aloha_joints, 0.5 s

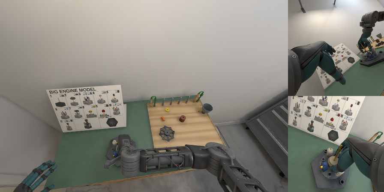R joints 46 18 -82 113 11 -83 95, 406 106 75, 0 31 -95, 100 -1 0, 34, tips 14 13 125, 15 79 125, 7 44 67, -10 42 60. L joints 93 132 -137 126 11 40 38, 298 376 150, 64 -42 -64, -55 34 -76, 96, tips 15 12 123, 21 -106 124, 4 -106 125, -13 -107 122. Torso joints 503. Base. Camera 235 -9 721, 62 -8 -78, -12 -99 0
[1.617, 2.297, -2.393, 2.197, 0.200, 0.703, 0.664, 1.00, 0.015, 0.012, 0.123, 0.021, -0.106, 0.124, 0.004, -0.106, 0.125, -0.013, -0.107, 0.122, 0.802, 0.306, -1.429, 1.979, 0.199, -1.450, 1.653, 0.35, 0.014, 0.013, 0.125, 0.015, 0.079, 0.125, 0.007, 0.044, 0.067, -0.010, 0.042, 0.060, 0.503, 0.000, 0.000, 0.000]

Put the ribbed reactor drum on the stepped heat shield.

[1.617, 2.298, -2.394, 2.197, 0.200, 0.703, 0.663, 1.00, 0.015, 0.012, 0.123, 0.021, -0.106, 0.124, 0.004, -0.106, 0.125, -0.013, -0.107, 0.122, 0.877, 0.441, -1.320, 2.128, 0.374, -1.463, 1.530, 0.38, 0.015, 0.012, 0.125, 0.015, 0.082, 0.125, 0.007, 0.043, 0.074, -0.010, 0.040, 0.065, 0.503, 0.000, 0.000, 0.000]
